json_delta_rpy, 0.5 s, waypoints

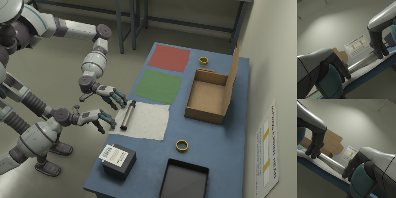R 670 -90 857, 78 11 -61, 61 8 79, 76, tips 13 -27 146, 30 69 155, 5 70 155. L 674 57 857, 78 -10 -62, -62 8 -78, 76, tips 10 26 145, 30 -70 155, 5 -70 155. Base. Camera 1096 -807 1939, -20 65 -74, 96 29 0

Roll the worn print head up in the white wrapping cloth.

{"right": {"position": {"x": 0.2, "y": 0.4, "z": 0.0}, "rotation": {"roll": 0.0, "pitch": 0.1, "yaw": 0.0}, "grip": 0.63, "thumb": {"thumb_x": -0.1, "thumb_y": -0.1, "thumb_z": 0.1}, "index": {"index_x": 0.7, "index_y": -1.6, "index_z": -0.7}, "middle": {"middle_x": 0.4, "middle_y": -0.6, "middle_z": -0.2}}, "left": {"position": {"x": 6.3, "y": -0.2, "z": -2.0}, "rotation": {"roll": 0.7, "pitch": 6.3, "yaw": 0.0}, "grip": 0.62, "thumb": {"thumb_x": 0.1, "thumb_y": -0.3, "thumb_z": 0.3}, "index": {"index_x": -0.1, "index_y": 1.4, "index_z": -0.4}, "middle": {"middle_x": 0.1, "middle_y": 1.7, "middle_z": -0.5}}, "base": {"forward": -0.3, "left": -0.4, "turn_left": 0.0}}
